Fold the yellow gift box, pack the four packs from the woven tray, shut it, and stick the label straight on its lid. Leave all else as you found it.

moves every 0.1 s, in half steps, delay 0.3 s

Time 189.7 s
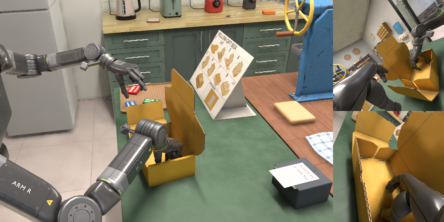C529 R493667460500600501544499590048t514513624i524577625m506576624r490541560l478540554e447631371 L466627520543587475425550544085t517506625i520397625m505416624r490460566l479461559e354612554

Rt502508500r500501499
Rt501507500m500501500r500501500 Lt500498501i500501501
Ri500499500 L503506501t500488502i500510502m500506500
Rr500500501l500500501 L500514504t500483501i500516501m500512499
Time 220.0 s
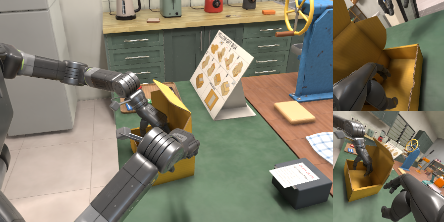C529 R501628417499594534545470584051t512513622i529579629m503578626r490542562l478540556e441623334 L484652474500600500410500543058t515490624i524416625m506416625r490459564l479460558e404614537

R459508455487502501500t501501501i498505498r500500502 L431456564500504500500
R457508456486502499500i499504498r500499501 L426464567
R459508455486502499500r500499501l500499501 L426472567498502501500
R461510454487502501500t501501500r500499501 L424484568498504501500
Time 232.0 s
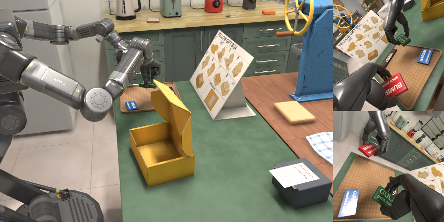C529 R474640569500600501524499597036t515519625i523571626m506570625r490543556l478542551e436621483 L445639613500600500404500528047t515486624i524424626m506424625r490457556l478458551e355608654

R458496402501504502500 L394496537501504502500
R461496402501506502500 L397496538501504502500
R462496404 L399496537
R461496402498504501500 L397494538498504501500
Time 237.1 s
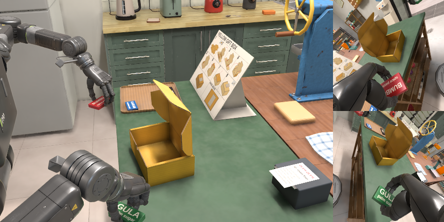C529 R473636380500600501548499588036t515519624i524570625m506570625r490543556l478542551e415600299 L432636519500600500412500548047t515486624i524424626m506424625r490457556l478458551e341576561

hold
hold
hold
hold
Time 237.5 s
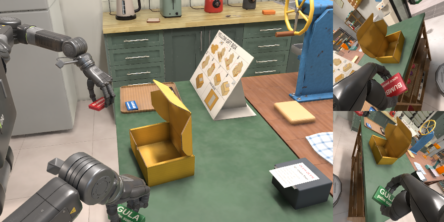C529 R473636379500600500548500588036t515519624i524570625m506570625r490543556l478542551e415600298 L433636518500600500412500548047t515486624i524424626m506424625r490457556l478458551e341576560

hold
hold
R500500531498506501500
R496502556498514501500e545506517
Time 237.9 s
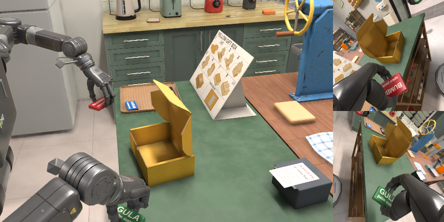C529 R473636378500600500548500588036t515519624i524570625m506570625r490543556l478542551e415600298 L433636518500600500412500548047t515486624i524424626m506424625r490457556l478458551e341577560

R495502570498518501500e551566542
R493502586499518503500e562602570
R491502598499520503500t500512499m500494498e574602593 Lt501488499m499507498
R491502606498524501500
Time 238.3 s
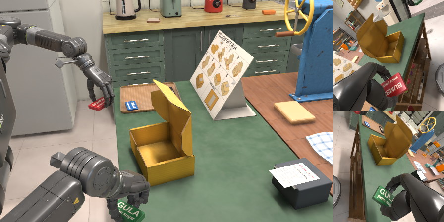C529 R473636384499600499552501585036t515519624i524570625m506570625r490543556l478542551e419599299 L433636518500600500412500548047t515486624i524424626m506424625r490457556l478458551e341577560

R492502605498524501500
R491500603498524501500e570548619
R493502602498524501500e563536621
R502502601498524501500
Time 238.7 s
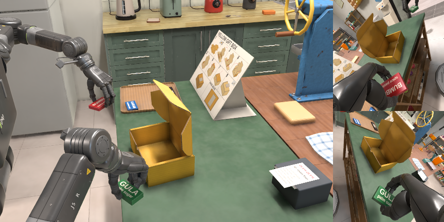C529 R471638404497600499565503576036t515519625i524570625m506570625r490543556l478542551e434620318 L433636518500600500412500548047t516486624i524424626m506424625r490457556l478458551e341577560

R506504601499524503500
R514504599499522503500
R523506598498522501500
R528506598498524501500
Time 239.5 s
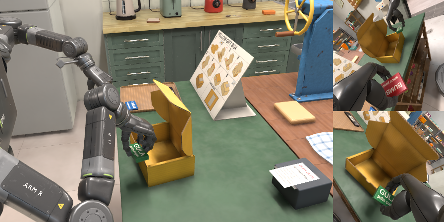C529 R474640448494600497587507549036t515519625i524570625m506570625r490543556l478542551e454630369 L433636518500600500412500548047t516486624i524424626m506424625r490457556l478458551e341577560

R514550538503510501500e517470513
R505568513503504501500e501500495
R503574501
R500574496
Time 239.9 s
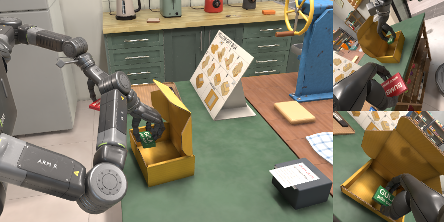C529 R479643467492600496593509536036t515519625i524570625m506570625r490543556l478542551e460622385 L433636519500600500412500548047t516486624i524424626m506424625r490457556l478458551e341577560

R500562496
R501546497 Lt499488498i500505499m500506498
R499530498t501510498i500496499m500495498
R499514498t500503500i500499500m500498500
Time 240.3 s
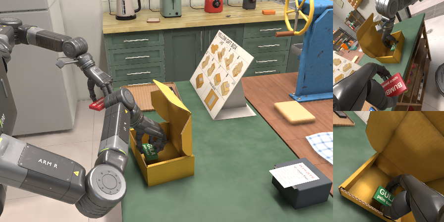C529 R480658469492600497594509534036t515519625i524570625m506570625r490543556l478542551e458624383 L433636518500600500412500548047t516486624i524424626m506424625r490457556l478458551e342577560

Rt500499500i500501500m500501500
Rt500499500i500502500m500502500
Rt500499500i500502500m500502500
Rt500498500i500503500m500503500
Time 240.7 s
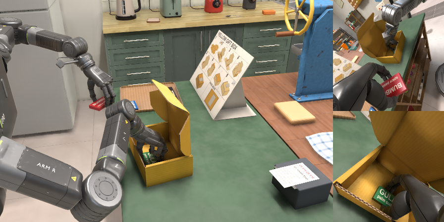C529 R480666469492600497594509534037t515518625i524570625m506570625r490543556l478542551e456627382 L433636518500600500412500548047t515486624i524425625m506424625r490457556l478458551e342577560

Rt500495500i500506500m500507500r500499501l500499501
Rm500507500r500499502l500498504
Rt501497499i500504500r500498506l500499503
Rm500503500r500499504l501499505
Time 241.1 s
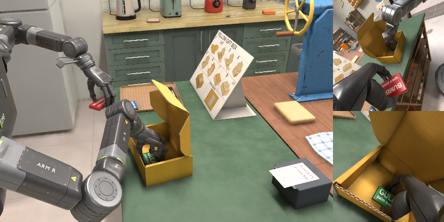C529 R480666469492600497594509534041t514516625i524573625m506572625r490543556l478542551e456627382 L433636518500600500412500548047t515486624i524425625m506424625r490457556l478458551e342577560

Rl501499504
R501500497r500498503l501499504 Lt501488499
Rr500498503l500500502
Rt500501500r500499503l500500502
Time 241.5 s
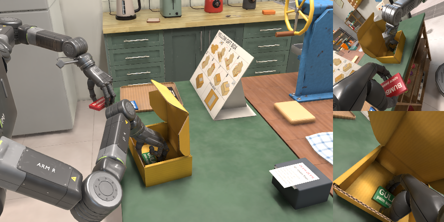C529 R480666469492600497594509534051t515513624i524578625m506579625r490541561l478540555e456627382 L433636518500600500412500548047t515486624i524425625m506424625r490457556l478458551e342577560

R499498498i500501501
R499480498500494500500m500501501r500501501
R499458498502486499500t500501501r500501501
R501430497502482499500r500501501e525468495
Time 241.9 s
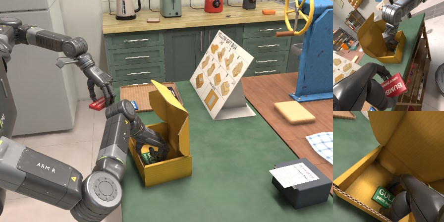C529 R480666468492600497594509534051t515513624i524579625m506579625r490539564l478539559e456627382 L433636518500600500412500548047t515486624i524425625m506424625r490457556l478458551e342577560

R499412498502482499500t500501500m500499499e528458497 L505498492500498500500
R498406492501482497500 L526500469500486500500
R495414480501482497500 L552504443501472497500
R489442451502482499500 L568504430501464497500
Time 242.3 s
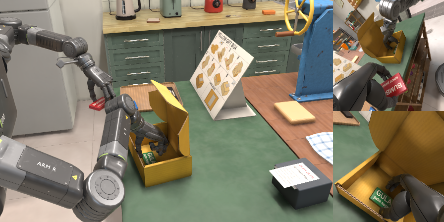C529 R480658468492600497591508542051t515514625i524580626m506580626r490540565l478539560e459624381 L433636518500600500412500548047t515486624i524425625m506424625r490457556l478458551e342577560

R482468422502482499500 L571502428500462496500
R478486404502482499500 L571500428500462496500
R474492406502482499500 L566502435500464496500
R482496439 L541500459501478497500
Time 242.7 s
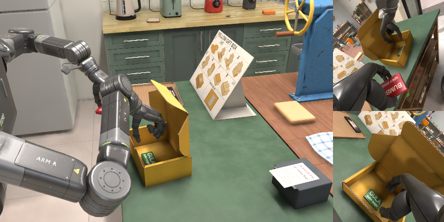C529 R479641464495600497584506553050t516514624i524580626m506579625r490540566l479539560e463617376 L442637509501600500406501533047t515486624i524425625m506424625r490457556l478458551e354589561

R491498477 L514498485
L498498501502498499500
R498498504498500501500
hold
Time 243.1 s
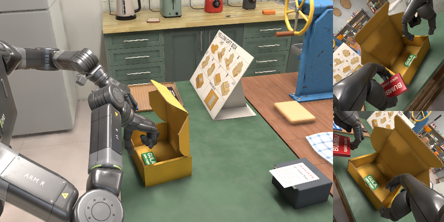C529 R475639446496600498578504562050t515514624i524580626m506579625r490540566l479539560e461618358 L455638496503600500401503510047t515486624i524425625m506424625r490457556l478458551e375606555

hold
hold
R500498496 L500498496
R500496496 L497496495
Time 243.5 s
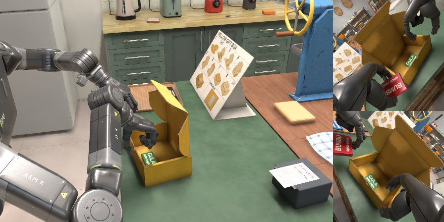C529 R474639447496600497578505562050t515514624i524580626m506579625r490540566l479539560e461618358 L455638497504600501400504509047t515486624i524425625m506424625r490457556l478458551e376606555

hold
hold
hold
R489498458502492499500 L532502476499486498500
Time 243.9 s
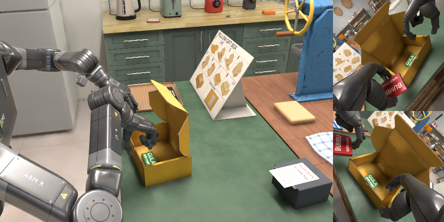C529 R475639446496600497578505562050t515514624i524580626m506579625r490540566l479539560e461618358 L455638496503600501400503509047t515486624i524425625m506424625r490457556l478458551e376606555

R479496415502484499500e478486401 L567506456499470498500
R481494393502482499500 L586506444501464497500
R488494393502482499500t500497500i500503499m500503500 L586504449502464496500
R494494396502482499500t500495500i500505499m500505500 L584506457501462497500e595522429
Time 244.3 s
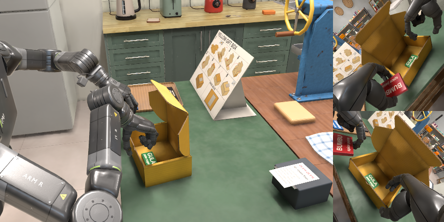C529 R474639444496600498577505564050t515514624i524580626m506579625r490540566l479539560e461618354 L457638495504600500400504505047t515486624i524425625m506424625r490457556l478458551e379608554

R499494396502482499500 L580512462500464496500t502487499e585516428
R503494398502482499500 L563530472500474496500
R507494398502482499500 L543550486501486497500
R507492398502482499500 L527568498
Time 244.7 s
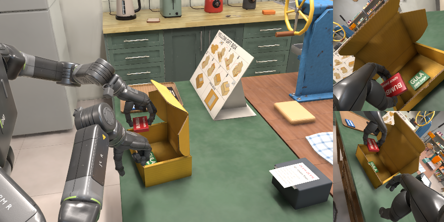C529 R471638421498600498568503574055t515512624i524582625m506582625r490540566l479539560e451611328 L475640484505600501402505479047t515486624i524425625m506424625r490457556l478458551e402617539

R508494400500482500500 L516574504499498498500
R508494400499482498500 L510572508
R509494406501484497500 L507562508
R506494440502490499500 L504544502t499488499e493510497
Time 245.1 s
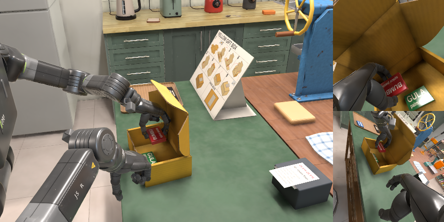C529 R473637399499600500557501582060t515510624i524584625m506584625r490540566l479539560e434595305 L486650480506600502406507467047t516486624i524424625m506424625r490457556l478458551e408621530

L501528502502500499500t500491499i499504500m500504499
L499528503t501497500i500501500m500502500
Lt501500500i500499500m500499500
Lt501501501i500499500
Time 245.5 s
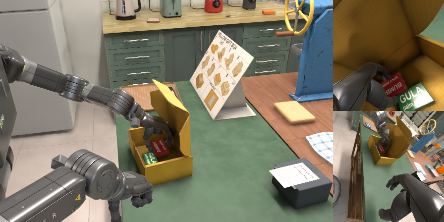C529 R474636381500600501548499588060t515510624i524584625m506584625r490540566l479539560e420577296 L488662481507600502406507466047t515486624i524424625m506424625r490457556l478458551e406626528

Lt502502501i500498500m500498500
Lt502503501i500498500m500498500
L496526505t502507501i500493500m500494500r500501501l500501501
Lt502509501i500492500m500491500r500503503
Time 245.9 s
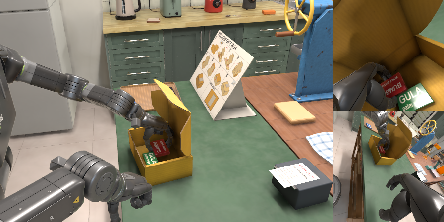C529 R474636380500600501548500588060t515510624i524584625m506584625r490540566l479539560e420577296 L488662481507600502406507466050t515487624i524423626m506422625r490457556l478458551e406625528

Lt501510501m501490500r500502506l501502505
Lt501511500m501491499r500501504l501501504
Lt501512500m501492499r500500503l501501506
Lt501513500r500500502
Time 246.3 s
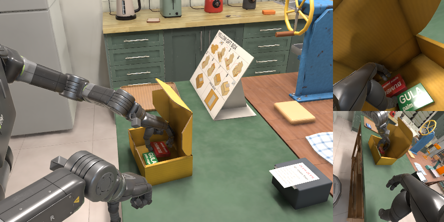C529 R474636380500600500548500588060t515510624i524584625m506584625r490540566l479539560e420577296 L488662481506600501406506466055t515487624i524416626m506419625r490459557l478459551e406625528

Lt501514500m500494499r500500502l500501504
Lt501515500r500500502l500500502
Lt501516500r500500502l500500501
L495528503t501518500r500500502
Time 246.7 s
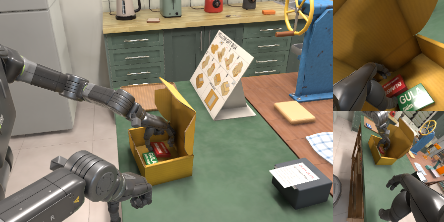C529 R474636380500600500548500588060t515510624i524584625m506584625r490540566l479539560e420577296 L488662481506600501406506466059t515488624i524414626m506414625r490460562l479461558e406625528

L495526503503502501500t501519499r500500502
L495510503503510501500m500494500
L495488503503520501500t501520498
L488452500503526501500t500514498
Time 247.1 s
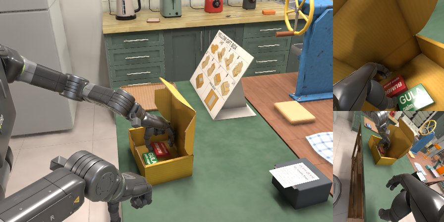C529 R474636380500600500548500588060t515510624i524584625m506584625r490540566l479539560e420577296 L488662481507600501406507466059t515488625i524414626m506414625r490460565l478461560e406625528

L479418496500526500500t500496500
L468406493500526500500t499487501m500503500e502456534
L461412497501526502500t499487501m500505500e496454537
L445434514499526503500t499492500
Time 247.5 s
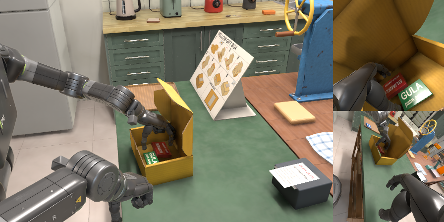C529 R474636381500600500548500588060t515510624i524584625m506584625r490540566l479539560e420577296 L487658481505600502403505477081t516507623i524414626m506409625r490460566l479461560e405623531

L429462533499526503500t500496500
L416482547499526503500
L412490552499526503500
L413494557499526503500
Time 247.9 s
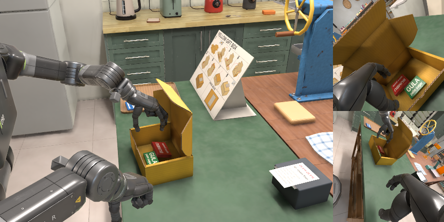C529 R474636380500600500548500588060t515510624i524584625m506584625r490540566l479539560e420577296 L479641481505600501400505496066t515494624i524414626m506413625r490460566l479461560e403614539

L418494558499526503500t500498500i500502500m500502500
L421492563500526504500t500496500i500501500
L426494567500524504500t500492500i500503500m500504500r500500498l500500498
L429494572499524503500t500499500i499500500m500501500r499500500l501500500
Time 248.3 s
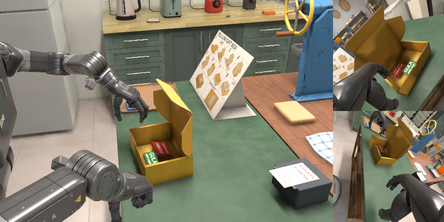C529 R474636381500600500548500588060t515510624i524584625m506584625r490540566l479539560e420577296 L461638491504600500401503515064t515493624i524414626m506413625r490460566l479461560e384608553

L431494576499526503500t500502500i500501500
L432494578499526503500r500500501l500500501
L438494572499524503500
L461496544
